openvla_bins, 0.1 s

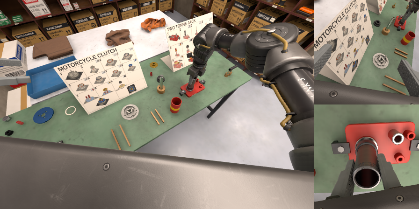R 224 -151 750, 0 51 86, 74 -58 34, 36. L -449 -111 389, 62 -23 75, 71 58 -40, 110. Base. Camera 670, 0 -51 -86

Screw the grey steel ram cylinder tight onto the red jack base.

128 128 128 128 152 169 0 128 128 128 128 128 128 255 128 128 128
